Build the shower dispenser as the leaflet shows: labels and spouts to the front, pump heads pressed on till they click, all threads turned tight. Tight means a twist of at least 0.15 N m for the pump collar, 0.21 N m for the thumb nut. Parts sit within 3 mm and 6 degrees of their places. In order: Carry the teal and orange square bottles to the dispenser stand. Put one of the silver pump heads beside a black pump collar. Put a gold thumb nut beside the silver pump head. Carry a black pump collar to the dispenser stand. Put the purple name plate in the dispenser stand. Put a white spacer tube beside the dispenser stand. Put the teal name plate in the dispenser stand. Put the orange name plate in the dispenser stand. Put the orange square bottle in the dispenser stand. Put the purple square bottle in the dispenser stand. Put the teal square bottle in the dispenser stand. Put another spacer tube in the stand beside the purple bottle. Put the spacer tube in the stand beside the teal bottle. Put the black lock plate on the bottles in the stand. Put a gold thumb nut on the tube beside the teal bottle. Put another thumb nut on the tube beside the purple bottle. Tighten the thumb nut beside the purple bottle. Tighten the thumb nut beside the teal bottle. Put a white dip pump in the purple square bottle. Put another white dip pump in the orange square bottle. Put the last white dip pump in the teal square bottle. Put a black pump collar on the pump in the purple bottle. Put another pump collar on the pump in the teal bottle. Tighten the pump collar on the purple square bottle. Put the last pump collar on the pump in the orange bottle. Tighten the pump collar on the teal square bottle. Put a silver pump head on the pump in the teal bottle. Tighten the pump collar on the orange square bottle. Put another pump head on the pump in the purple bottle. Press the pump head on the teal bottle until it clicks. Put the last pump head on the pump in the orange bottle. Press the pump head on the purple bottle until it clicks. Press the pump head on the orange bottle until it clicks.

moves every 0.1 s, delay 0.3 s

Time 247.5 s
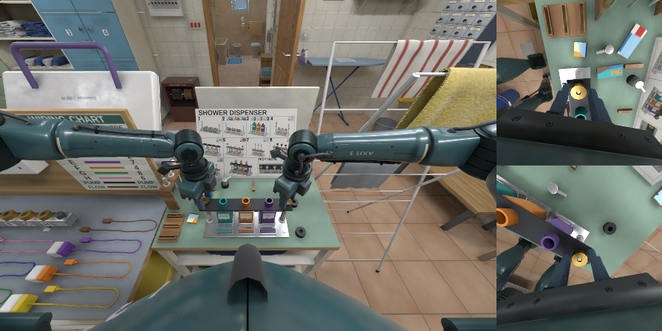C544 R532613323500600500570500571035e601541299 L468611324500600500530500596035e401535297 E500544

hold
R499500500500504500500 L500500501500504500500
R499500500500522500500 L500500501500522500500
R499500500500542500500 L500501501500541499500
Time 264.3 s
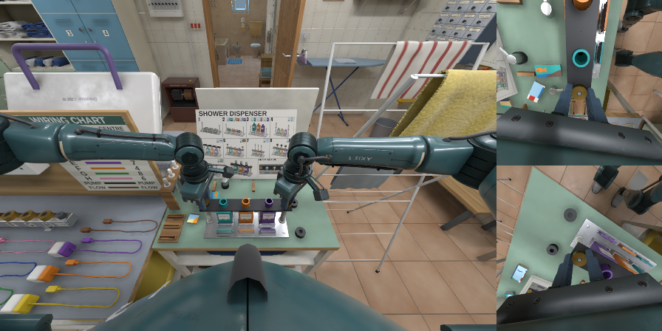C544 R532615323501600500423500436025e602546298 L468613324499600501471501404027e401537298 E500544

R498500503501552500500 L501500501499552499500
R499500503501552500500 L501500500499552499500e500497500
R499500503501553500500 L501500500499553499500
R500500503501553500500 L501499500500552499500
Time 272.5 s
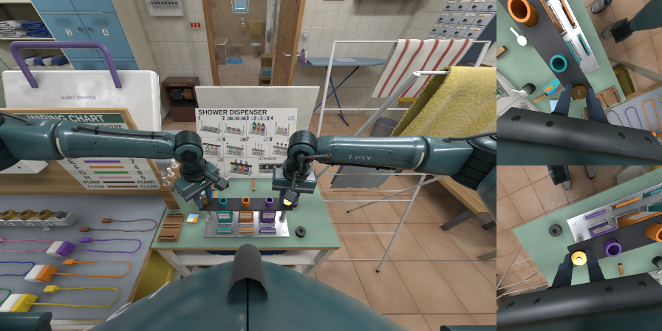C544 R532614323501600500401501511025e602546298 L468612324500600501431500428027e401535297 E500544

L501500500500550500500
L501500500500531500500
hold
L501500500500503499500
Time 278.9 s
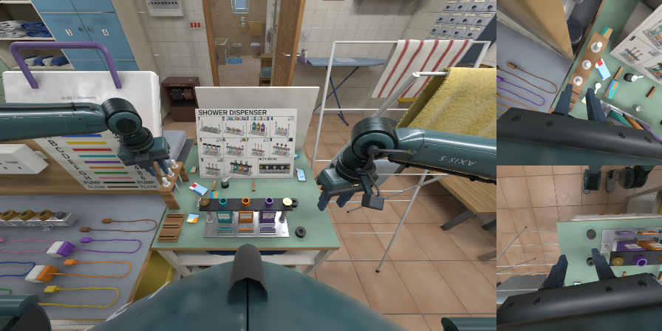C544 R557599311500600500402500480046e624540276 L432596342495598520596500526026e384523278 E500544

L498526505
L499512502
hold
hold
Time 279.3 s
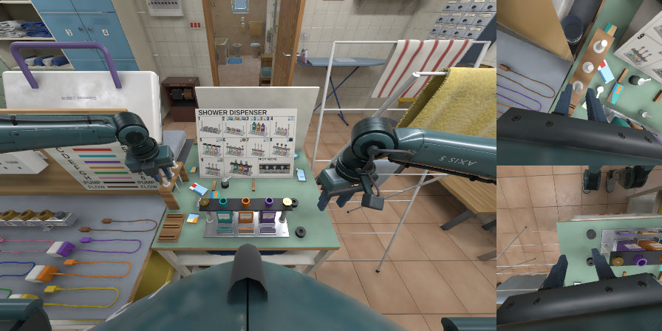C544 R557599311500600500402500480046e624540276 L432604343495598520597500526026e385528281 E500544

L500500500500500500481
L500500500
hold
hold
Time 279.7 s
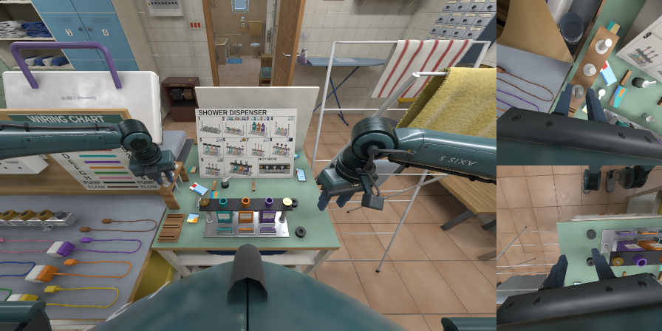C544 R557599311500600500402500480046e624540277 L431609344495598520597500526026e385529282 E500544

hold
hold
hold
hold
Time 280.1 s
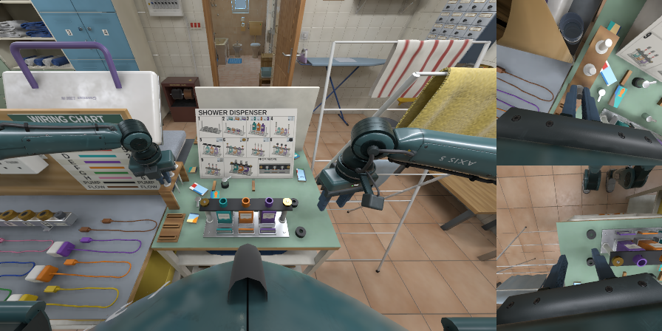C544 R557599311500600500402500480046e624540277 L431609344495598520597500526010e385529282 E500544

L500484500e500492498
L501467501e499485495
L501458500e499482493
L500456500
L499455501
L502456501
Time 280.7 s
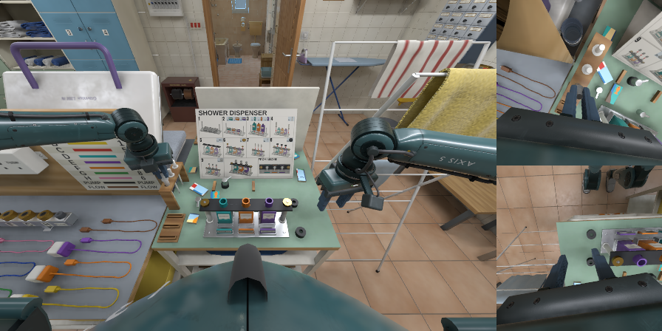C544 R557599311500600500402500480046e624540276 L431602344495598520596500526010e385526281 E500544

L515462498
L530470495
L542480493e521481515
L549487492
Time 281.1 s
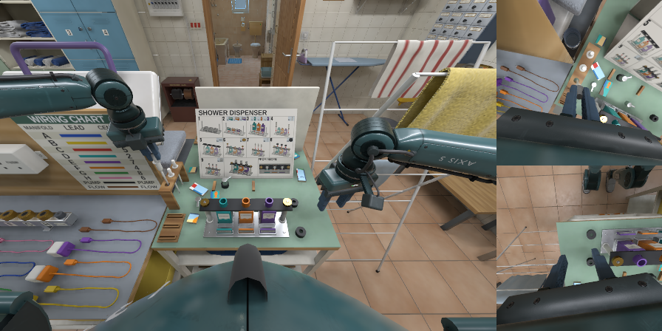C544 R557599311500600500402500480046e624540277 L432580344495598520597499526010e385519278 E500544

L552493491
L553497491
L554498491e536488522
L554499491e538488520
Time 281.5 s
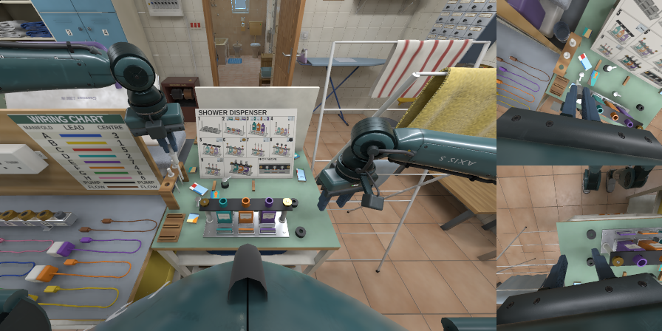C544 R557599311500600500402500480046e624540277 L451572340494598520597500526010e393512283 E500544

L553500491e540491519
L553501491e542493517
L553501491
L553502491
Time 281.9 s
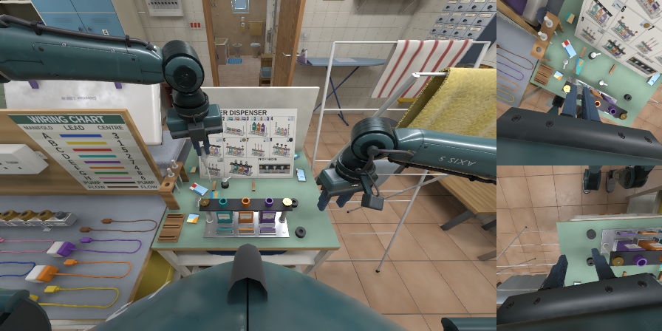C544 R557599311500600500402500480046e624540277 L475572336494598520597500526010e408507293 E500544

L553503491
L552503491e547500508
L549502492501500499500e545500504
L542502493e538502502
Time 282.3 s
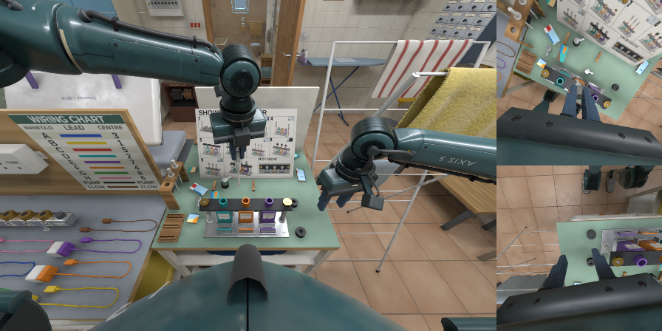C544 R557599311500600500402500480046e624540277 L498572332494598520597500526010e428505300 E500544

L524502496
hold
L500500500
hold
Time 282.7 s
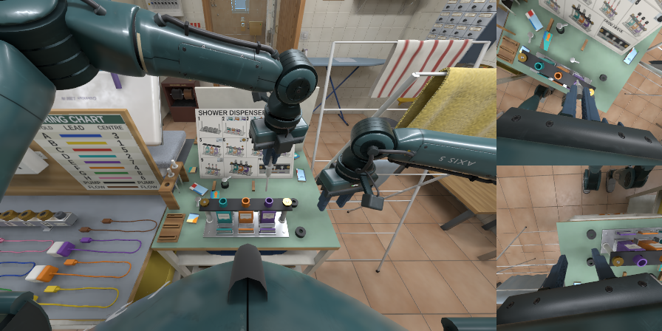C544 R557599311500600500402500480046e624540277 L518574329495598520597500526010e447506303 E500544

L500501498
L500506491499500500500
L500511485
L500511489499500500500
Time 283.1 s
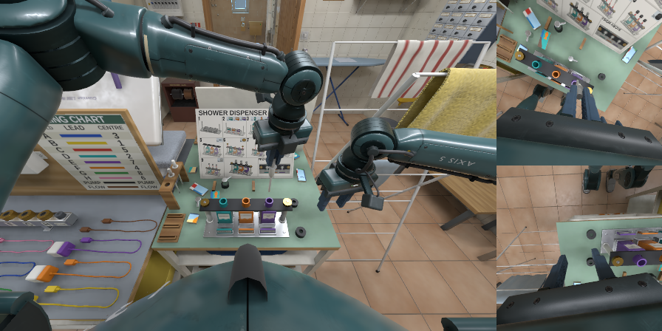C544 R557599311500600500402500480046e624540277 L518574328495598520597499526010e449506303 E500544

L500511496
L500523500
L500538500e507515506
L500546500e509519507
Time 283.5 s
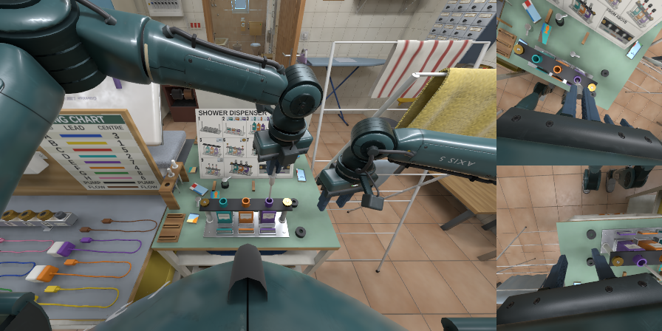C544 R557599311500600500402500480046e624540277 L518578324495598519596500526010e448507303 E500544

L500547499e508521507
L500542499
L500533499
L500519500
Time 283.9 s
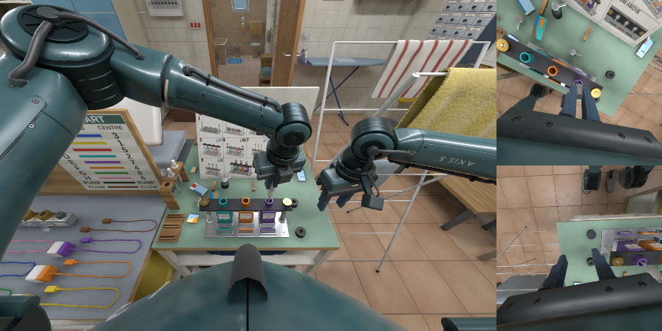C544 R557599311500600500402500480046e624540276 L518594324495598519596500526010e451513305 E500544

hold
hold
hold
L500502500500500500512
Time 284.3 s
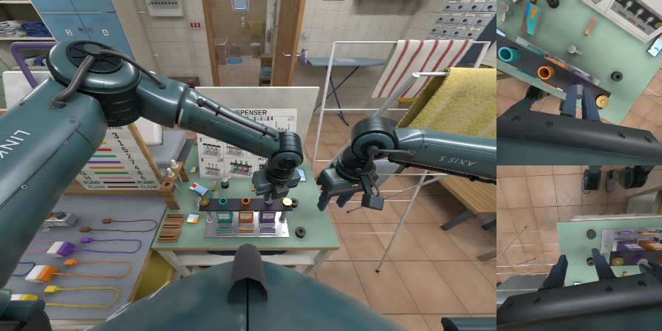C544 R557599311500600500402500480046e624540277 L518606324495598519596500526010e453520308 E500544

hold
hold
hold
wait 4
L501492499
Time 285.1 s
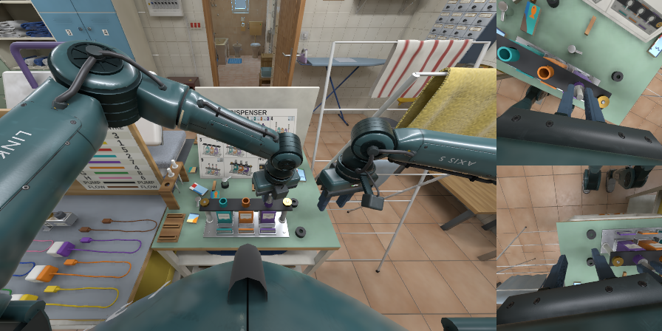C544 R557599311500600500402500480046e624540276 L518606324495598519596500526022e453520308 E500544

L501480497
L493472499500498501503
L479472505501495502500e482480495
L465478511502493502500e473480494
L455486515503491502500e466485494
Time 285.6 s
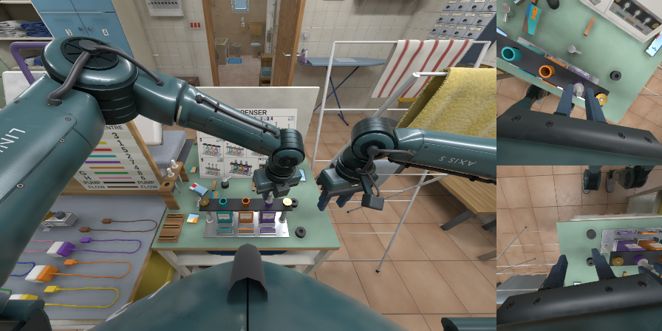C544 R557599311500600500402500480046e624540276 L519602323495598519596500526022e453518307 E500544

L450493517503491503500e464492495
L448497518503491503500e464494494
L448500517503491503500e465495492
L448501517503491503500e466497491
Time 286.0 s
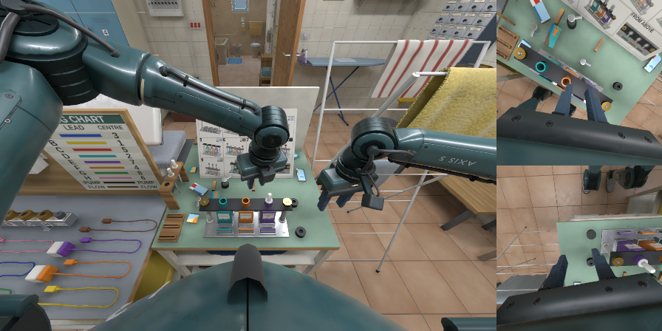C544 R557599311500600500402500480046e624540277 L505593327491597521593501536025e442511305 E500544

L448503517503491503500e468499491
L448503518504491503500e469500490
L448504518504491502500
L449504517504491502500e466513490
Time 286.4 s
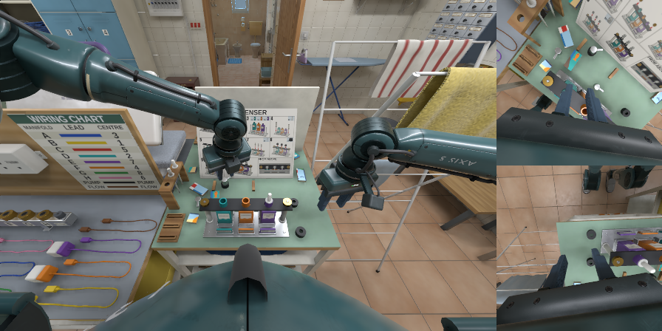C544 R557599311500600500402500480046e624540276 L482592335484596524588503548025e426509302 E500544

L449505517504491502500e466515489
L449506517504492503500e467520489
L450505517504492503500
L454505515504492502500e475517488
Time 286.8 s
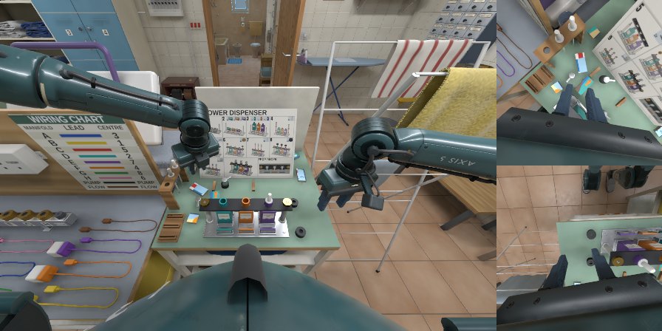C544 R557599311500600500402500480046e624540276 L459594343477594527580502560025e411511297 E500544

L468503511503494501500e482515491
L485501505e492508496
Le498503499
hold
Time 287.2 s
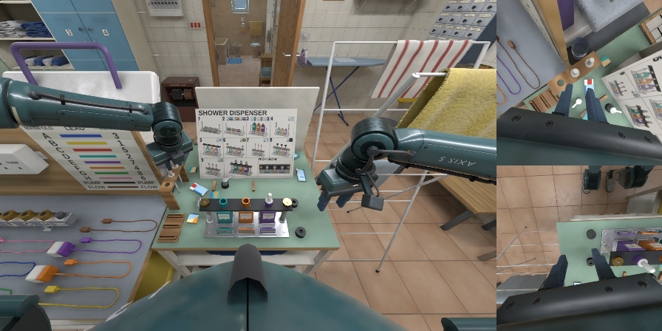C544 R557599311500600500402500480046e624540276 L438596350471591529572501570025e398519292 E500544

hold
L498510503
L495521506
L492528508
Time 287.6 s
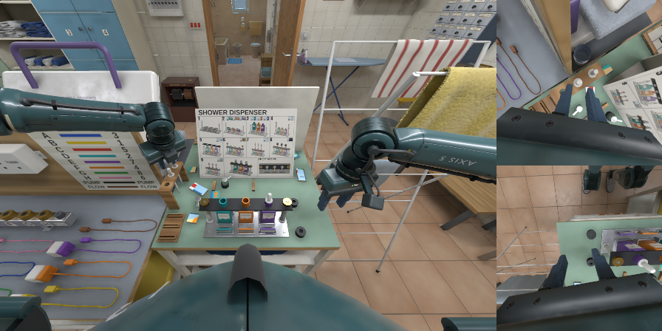C544 R557599311500600500402500480046e624540276 L434596352470591529570500571025e396521290 E500544

L491528509
L494518505
L498506502
hold
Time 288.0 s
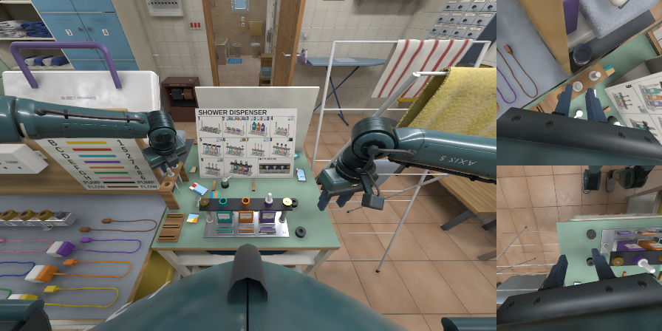C544 R557599311500600500402500480046e624540276 L432603354470591529570500571025e396525292 E500544

L500500500500500500482
hold
hold
hold
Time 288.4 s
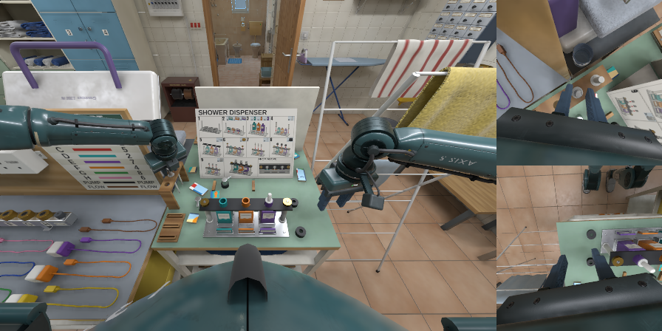C544 R557599311500600500402500480046e624540277 L431608356470591529570500571025e397528293 E500544

hold
hold
L500499500500500500497
L500499500500500500497
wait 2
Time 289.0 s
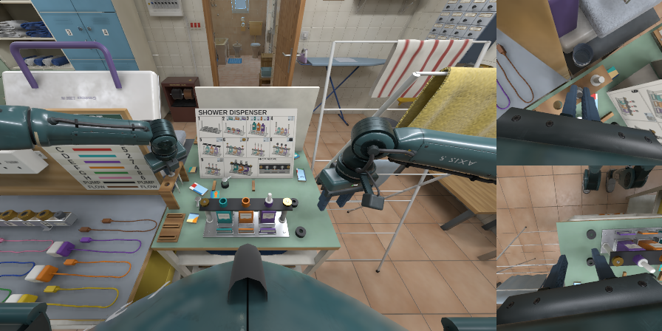C544 R557599311500600500402500480046e624540276 L431608355470591529570500571010e397528293 E500544

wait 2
L500485500e499490497
L500468500e498482494
L500458500
L500455500
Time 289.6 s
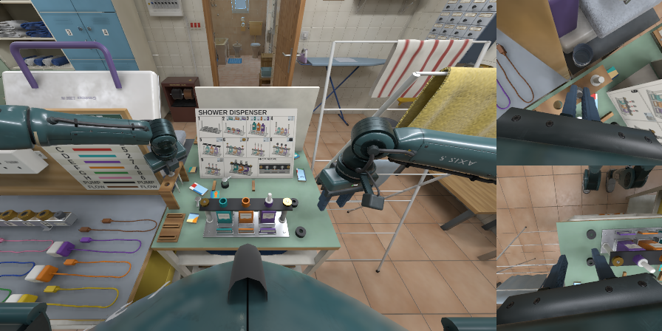C544 R557599311500600500402500480046e624540276 L430608355470591529570500571010e397528293 E500544

L500454501
L502456500
L513461495e506481497
L526468490e512481502
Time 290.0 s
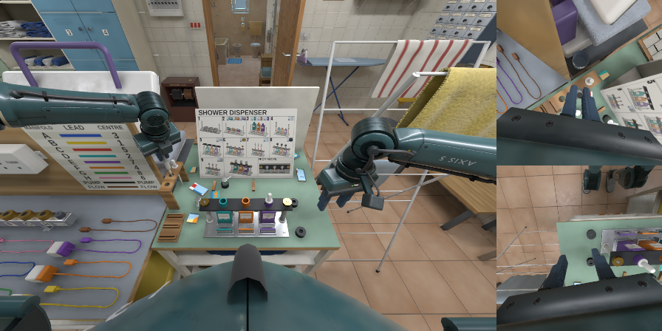C544 R557599311500600500402500480046e624540276 L431589355470591530570500571010e395520289 E500544

L537479485e518484507
L544488482e523486511
L548494480
L549497480
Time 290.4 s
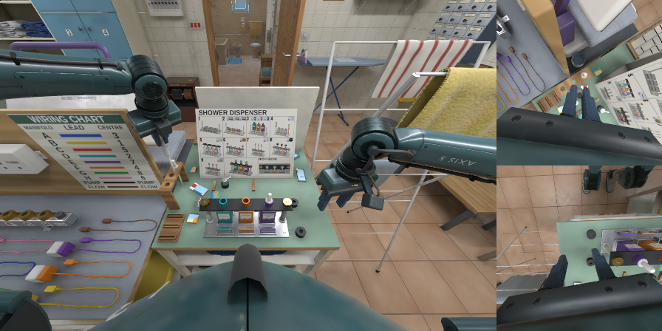C544 R557599311500600500402500480046e624540277 L438573352470591530570500571010e397513288 E500544

L549499480
L549500480e534492513
L548502480e537492512
L548502480e538494511
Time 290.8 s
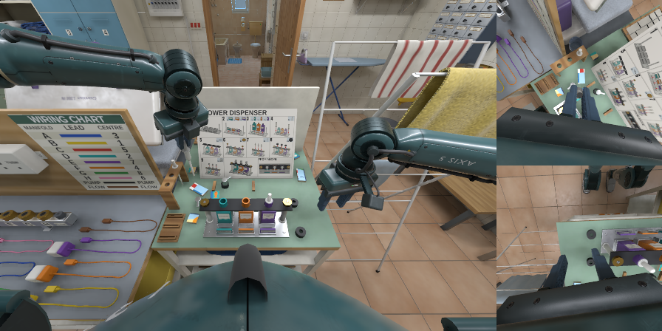C544 R557599311500600500402500480046e624540277 L459571343470591529570500571010e408508293 E500544

L548503480
L548503480
L544503481
L538503484
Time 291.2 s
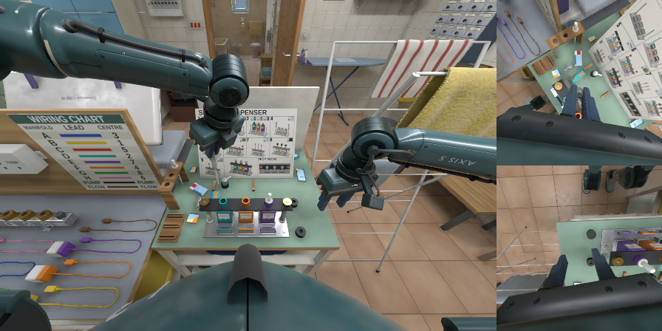C544 R557599311500600500402500480046e624540277 L480572334470591529570501571010e424504299 E500544

L523502491
hold
hold
L499500500
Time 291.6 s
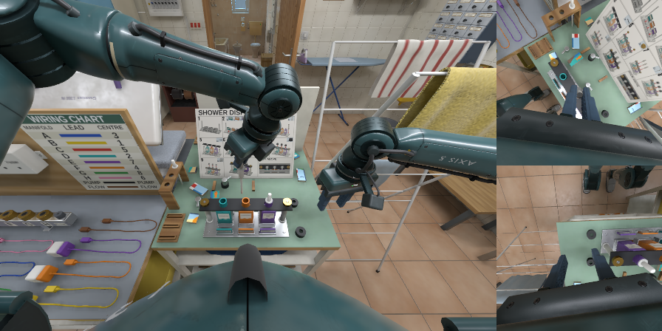C544 R557599311500600500402500480046e624540277 L498573327470591529570501571010e441505302 E500544

L500501499
L501506496501500499500
L502511493e501500500
L501511495500500499500
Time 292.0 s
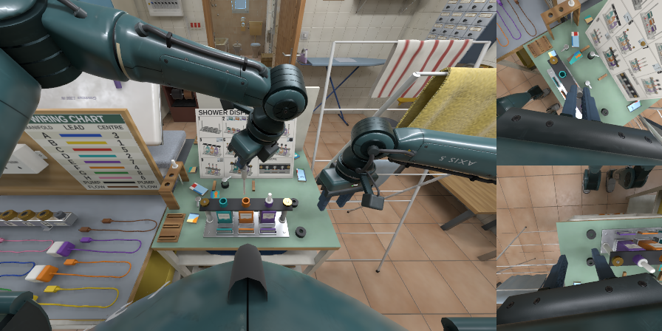C544 R557599311500600500402500480046e624540277 L499573326470591529570501571010e443505302 E500544

L501512498
L500524499
R500500500 L500538499
L500545500
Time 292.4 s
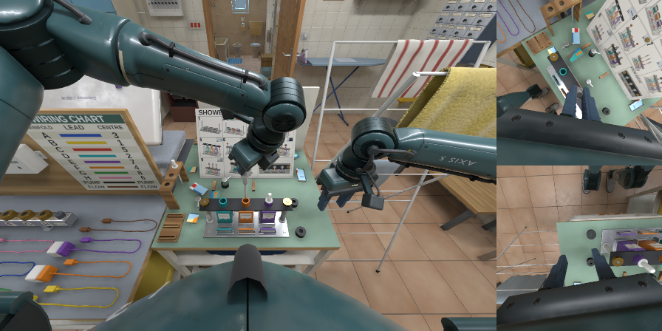C544 R557599311500600500402500480046e624540277 L499577324471591530570499571010e443505303 E500544

L500547500e510522508
L500542500
L500533499
L500519500
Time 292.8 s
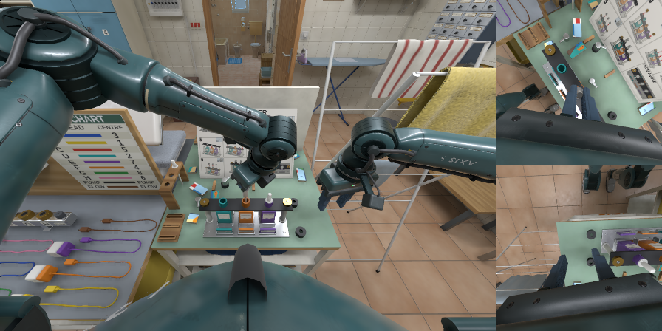C544 R557599311500600500402500480046e624540276 L499594324471591529570499571010e445513306 E500544

L500506500
hold
hold
L500502500500500500511
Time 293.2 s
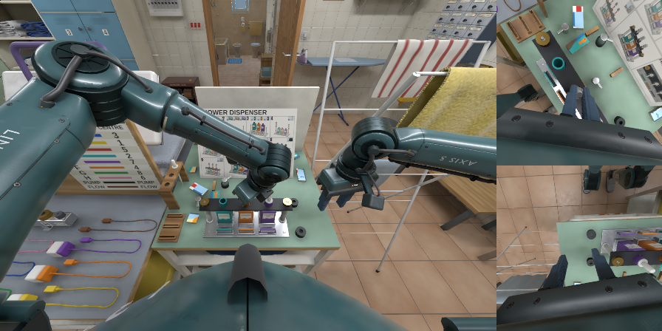C544 R557599311500600500402500480046e624540277 L499605324471591530570499571010e449520308 E500544

hold
hold
hold
L500497499
L503487496
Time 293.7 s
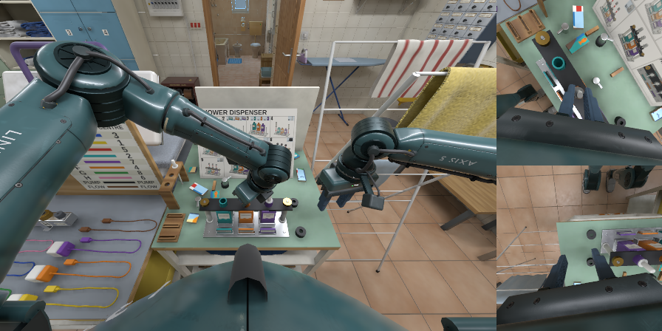C544 R557599311500600500402500480046e624540276 L499606324471591530570499571021e449521308 E500544

L505477495500500500504
L493472503500498500500
L477473513499497500500
L464482522499496500500e466487495
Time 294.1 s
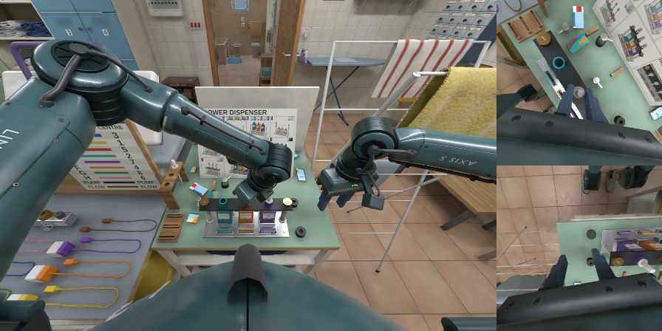C544 R557599311500600500402500480046e624540276 L500603324471591530570499571021e449519308 E500544

L456491527500495500500e464492494
L453496530500494501500e463498494
L452500530500495501500e465502494
L452502529500495501500e467503493
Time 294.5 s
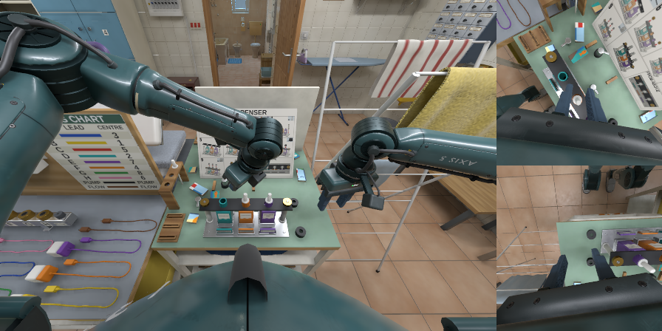C544 R557599311500600500402500480046e624540276 L491593328470591528567499574025e439514306 E500544

L452503529500495500500e470505493
L453504529500495500500
L453505529500495501500
L453506529500495501500
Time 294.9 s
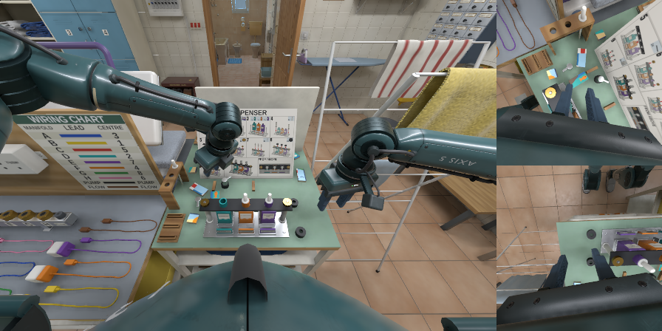C544 R557599311500600500402500480046e624540276 L471592341467591526561500579025e424514303 E500544

L454506529501495501500
L456506527501495501500e488507496
L462505523500496501500e493506498
L478502514
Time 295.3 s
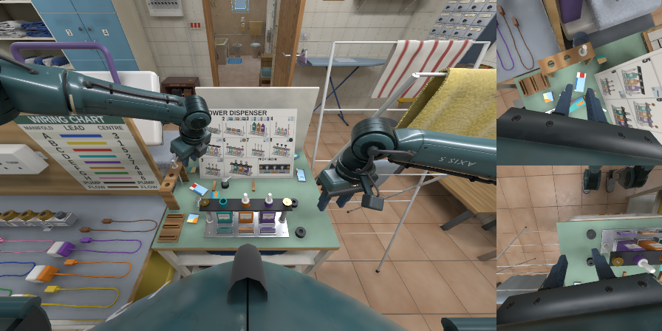C544 R557599311500600500402500480046e624540276 L450595354465591522555500584025e413518300 E500544

L493500504501499500500
hold
hold
hold
